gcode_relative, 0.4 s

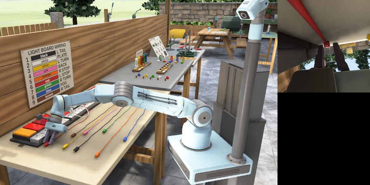R 806 -46 859, 40 57 -72, -82 58 0, 22. Base. Camera 631 1047 1460, -23 -91 -33, -97 24 0

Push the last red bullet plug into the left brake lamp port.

G91 G1 X-1.6 Y2.9 Z-1.3 A0.0 B0.0 C0.0 S0.0
